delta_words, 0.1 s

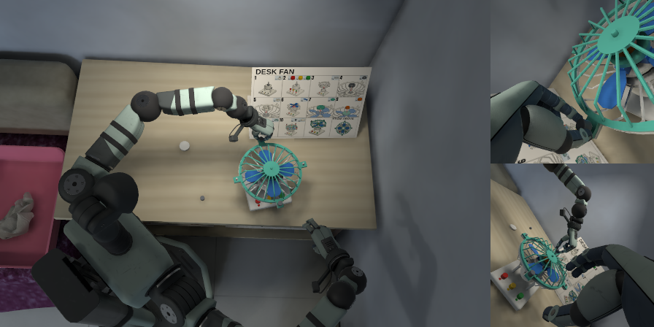R 256 1270 278, -16 92 36, -36 -39 85, 52, tips 13 7 105, 20 72 105, 6 72 105, -8 34 55. L 131 1396 642, 0 100 1, -99 0 10, 5, tips 12 -25 105, 13 -49 106, 6 -37 55, -8 -35 49. Base. Camera 1580, 5 93 37, 100 -5 0

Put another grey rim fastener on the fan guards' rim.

R close 1t500500500i500500500m500500500r500500499 L down 3 close 5t501492498i501508498m500500500r500500500 B500500500
